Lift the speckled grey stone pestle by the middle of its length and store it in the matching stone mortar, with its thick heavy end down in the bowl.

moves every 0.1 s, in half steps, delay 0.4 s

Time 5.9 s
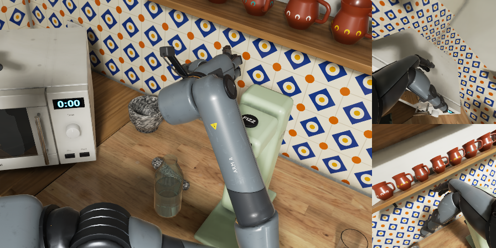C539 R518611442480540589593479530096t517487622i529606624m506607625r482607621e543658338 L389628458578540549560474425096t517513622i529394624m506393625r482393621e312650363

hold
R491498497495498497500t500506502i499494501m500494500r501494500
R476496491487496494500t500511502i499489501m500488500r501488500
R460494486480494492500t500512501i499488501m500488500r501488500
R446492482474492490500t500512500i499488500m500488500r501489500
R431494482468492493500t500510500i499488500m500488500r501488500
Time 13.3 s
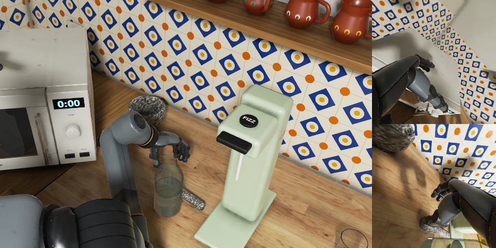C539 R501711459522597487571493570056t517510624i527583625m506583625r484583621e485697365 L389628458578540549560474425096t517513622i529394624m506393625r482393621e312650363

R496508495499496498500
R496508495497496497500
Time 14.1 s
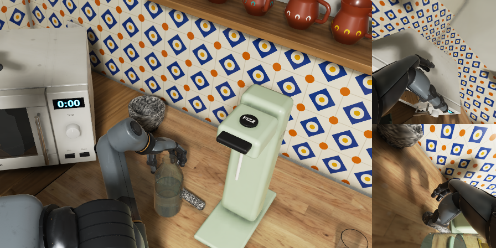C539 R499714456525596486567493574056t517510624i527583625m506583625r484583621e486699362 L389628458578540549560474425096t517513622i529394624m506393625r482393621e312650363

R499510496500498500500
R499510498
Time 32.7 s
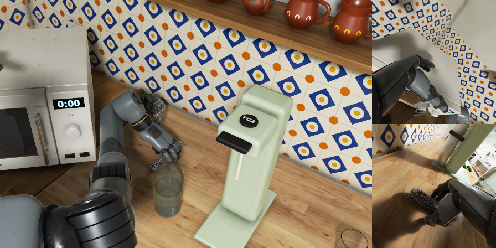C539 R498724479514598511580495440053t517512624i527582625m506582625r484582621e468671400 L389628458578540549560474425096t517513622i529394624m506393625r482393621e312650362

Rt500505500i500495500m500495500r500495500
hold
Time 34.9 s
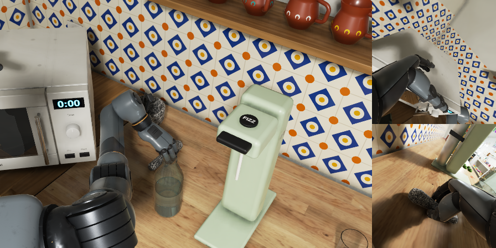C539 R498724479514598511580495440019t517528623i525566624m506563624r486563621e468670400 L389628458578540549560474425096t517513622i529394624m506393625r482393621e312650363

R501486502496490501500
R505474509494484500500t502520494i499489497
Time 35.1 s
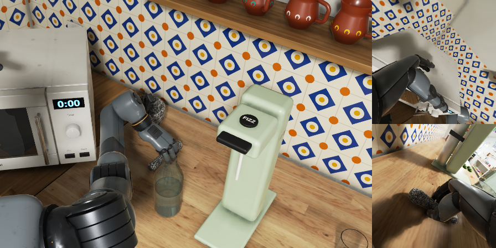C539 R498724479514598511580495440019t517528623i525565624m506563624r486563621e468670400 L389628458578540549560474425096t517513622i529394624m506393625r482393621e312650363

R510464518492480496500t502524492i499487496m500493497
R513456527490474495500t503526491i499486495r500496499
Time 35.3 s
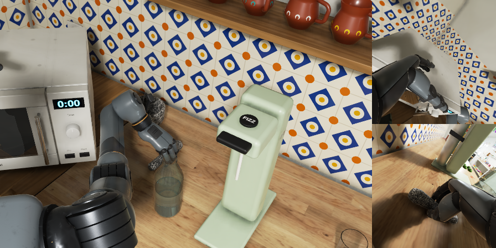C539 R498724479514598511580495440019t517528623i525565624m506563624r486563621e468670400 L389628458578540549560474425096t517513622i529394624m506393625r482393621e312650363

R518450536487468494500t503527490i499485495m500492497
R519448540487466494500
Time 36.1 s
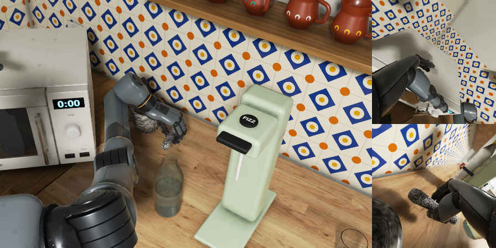C539 R504709490517598501596483477019t517528623i525565624m506562624r486562621e470663405 L389629459578540549560474425096t517513622i529394624m506393625r482393621e312650363

R502462525484464497500
R500464525484464497500
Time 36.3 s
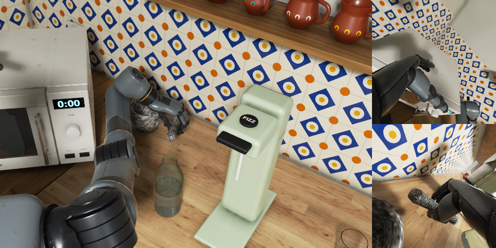C539 R505705493519598498597481487019t517528623i525565624m506562624r486562621e471659407 L389629459578540549560474425096t517513622i529394624m506393625r482393621e312650363

R497468524485466499500
R497470522485466499500
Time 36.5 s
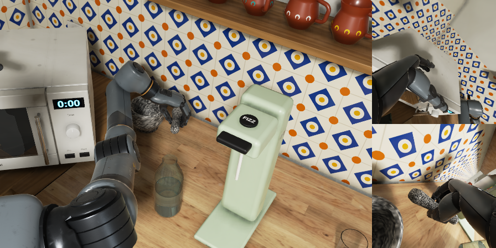C539 R506699497522597494598479504019t517528623i525565624m506562624r486562621e471657408 L389629459578540549560474425096t517513622i529394624m506393625r482393621e312650363

R494476521483466499500
R492478521484464501500
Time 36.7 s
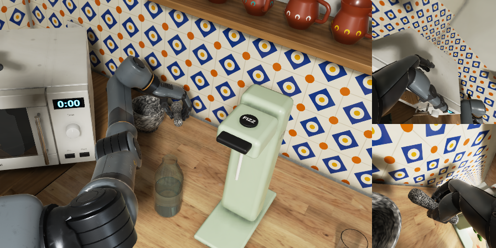C539 R506696499523597492596478516019t517528623i525565624m506562624r486562621e472655409 L389629459578540549560474425096t517513622i529394624m506393625r482393621e312650363

R492480521485464501500
R492484520485466501500
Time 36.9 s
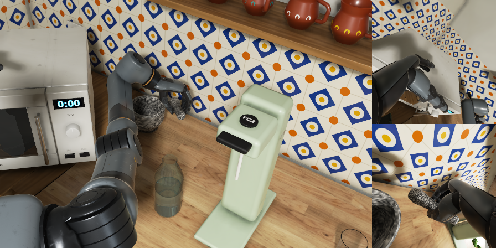C539 R506692503526596488592479533019t517528623i525565624m506562624r486562621e472653410 L389629459578540549560474425096t517513622i529394624m506393625r482393621e312650363

R489484518485466501500
R487484517485464501500
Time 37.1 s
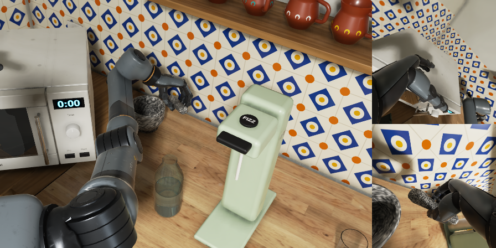C539 R505690505528595485587482546019t517528623i525565624m506562624r486562621e472652410 L389629459578540549560474425096t517513622i529394624m506393625r482393621e312650363

R487486517485464501500
R487486517487464500500
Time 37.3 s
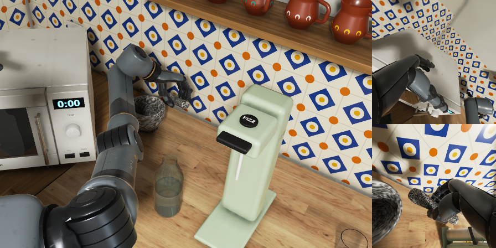C539 R505689507530594483580485558019t517528623i525565624m506562624r486562621e472651410 L389629459578540549560474425096t517513622i529394624m506393625r482393621e312650363

R487488517487464500500
R487490517490462501500
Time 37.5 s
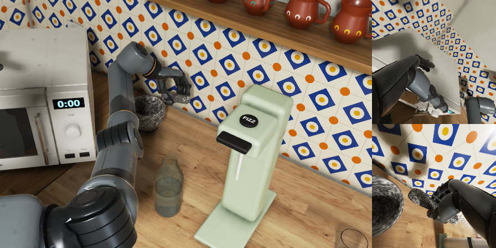C539 R504687509532593482572489569019t517528623i525565624m506562624r486562621e472650411 L389629459578540549560474425096t517513622i529394624m506393625r482393621e312650363

R484492516490462501500
R483494514492462501500t502526491m500493497r500495498
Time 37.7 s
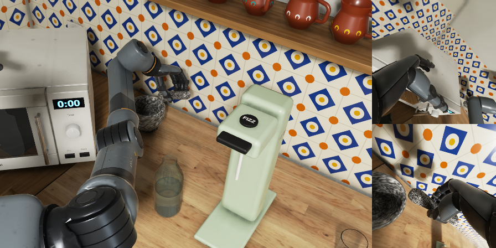C539 R503686511534592481564492576019t517528623i525565624m506562624r486562621e472649411 L389629459578540549560474425096t517513622i529394624m506393625r482393621e312650363

R483492514494462500500
R483494512496462499500
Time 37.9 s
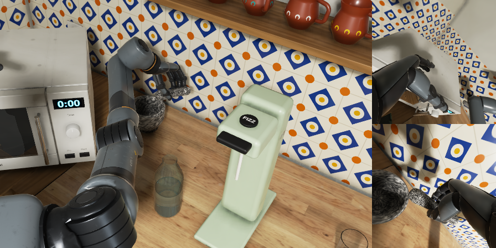C539 R501685513537591481550497586019t517528623i525565624m506562624r486562621e472648411 L389629459578540549560474425096t517513622i529394624m506393625r482393621e312650363

R483494512497462499500
R480496511501462497500
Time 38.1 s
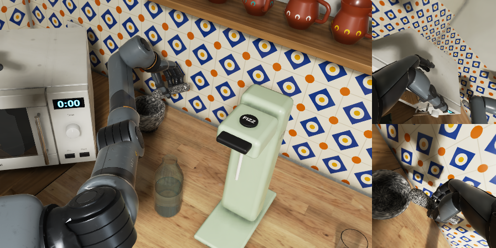C539 R499685515539590483537501593019t517528623i525565624m506562624r486562621e473648411 L389629459578540549560474425096t517513622i529394624m506393625r482393621e312650363

R480496511503462497500
R482498508507464496500
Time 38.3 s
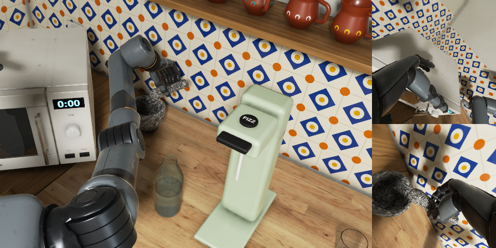C539 R497684517541590487524503597019t517528623i525565624m506562624r486561621e474650411 L389629459578540549560474425096t517513622i529394624m506393625r482393621e312650363

R481498506511464494500
R480500504515464493500
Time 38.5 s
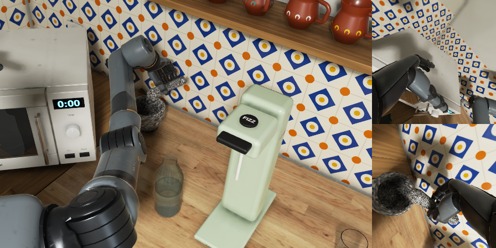C539 R496684518544590493509504599019t517528623i525565624m506562624r486561621e474652410 L389629459578540549560474425096t517513622i529394624m506393625r482393621e312650363

R480498504518468492500
R482502502520470491500
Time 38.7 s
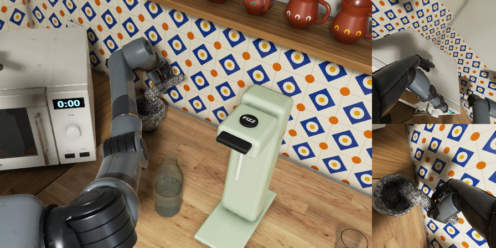C539 R494684520545589500495502600019t517528623i525565624m506562624r486561621e475655409 L389629459578540549560474425096t517513622i529394624m506393625r482393621e312650363

R481502500522472491500
R483500499522476491500
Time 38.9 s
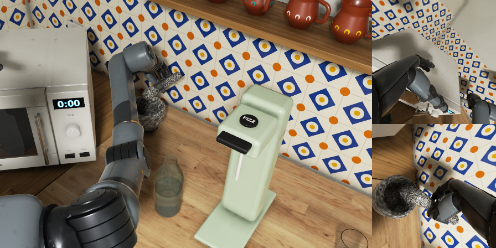C539 R492684521547588511482498598019t517528623i525565624m506562624r486561621e477659407 L389629459578540549560474425096t517513622i529394624m506393625r482393621e312650363

R487500498520482491500
R491500497517486494500
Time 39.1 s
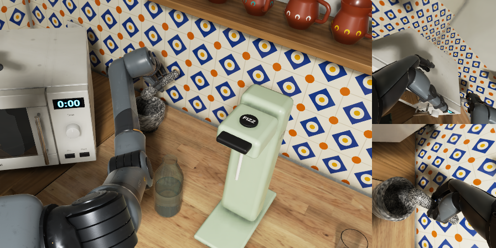C539 R489684522548585523470492595019t517528623i525565624m506562624r486561621e479665404 L389629459578540549560474425096t517513622i529394624m506393625r482393621e312650363

R492500496513488496500
R495498497508494498500
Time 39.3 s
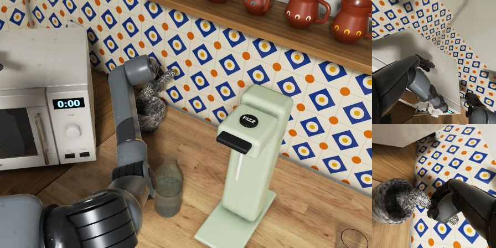C539 R487685522548581535460485590019t517528623i525565624m506562624r486561621e481670401 L389629459578540549560474425096t517513622i529394624m506393625r482393621e312650363

R497496499504498499500
hold
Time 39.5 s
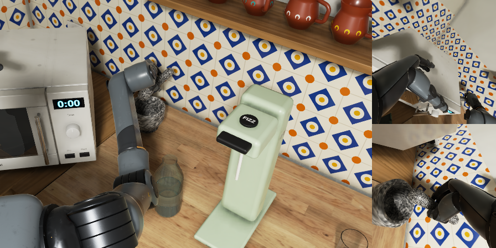C539 R486684522548578541455481587019t517528623i525565624m506562624r486561621e482674398 L389629459578540549560474425096t517513622i529394624m506393625r482393621e312650363

hold
R500516500497498499500
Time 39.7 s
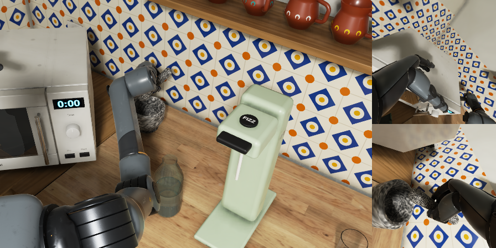C539 R485685522547574549450477583019t517528623i525565624m506562624r486561621e483676396 L389629459578540549560474425096t517513622i529394624m506393625r482393621e312650363

R503536501497498497500
R503554501496496495500
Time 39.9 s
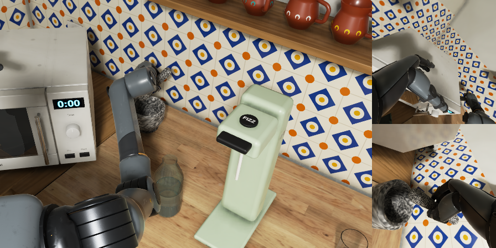C539 R485685523547573549450476583019t517528623i525565624m506562624r486561621e484677395 L389629459578540549560474425096t517513622i529394624m506393625r482393621e312650363

R500560500496496495500
R497558499
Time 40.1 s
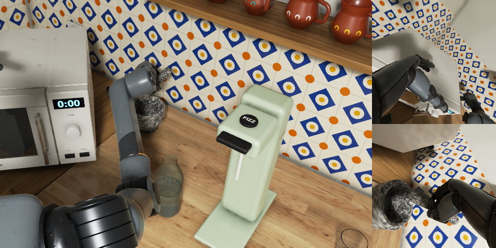C539 R485685523547573549450476583019t517528623i525565624m506562624r486561621e484677395 L389629459578540549560474425096t517513622i529394624m506393625r482393621e312650363

R497546499
R499534498
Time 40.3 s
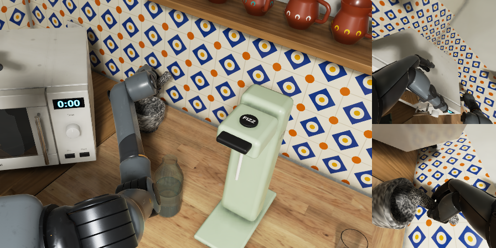C539 R486690523547573549448478583019t517528623i525565624m506562624r486561621e484677395 L389629458578540549560474425096t517513622i529394624m506393625r482393621e312650363

R499522498t501526491m500494498r500496499
R499510498
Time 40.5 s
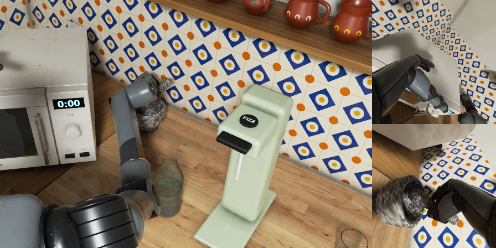C539 R486697523548573548447481582019t517528623i525565624m506562624r486561621e484678394 L389629459578540549560474425096t517513622i529394624m506393625r482393621e312650363

hold
hold
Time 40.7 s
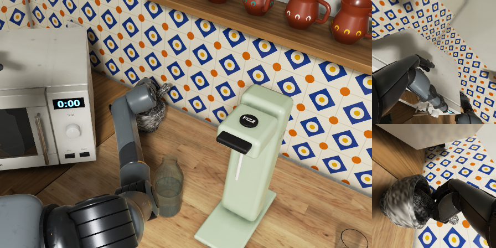C539 R486702523548573548447481582019t518528623i525565624m506562624r486561621e483678394 L389629459578540549560474425096t517513622i529394624m506393625r482393621e312650363

hold
hold
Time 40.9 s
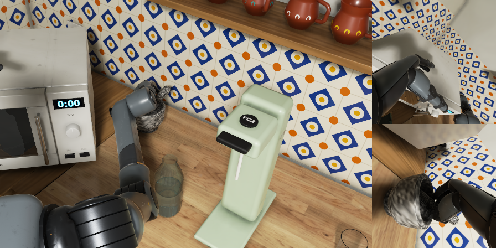C539 R486704523548573548447481582019t517528623i525565624m506562624r486561621e483679393 L389629459578540549560474425096t517513622i529394624m506393625r482393621e312650363

R499496498
R499494498
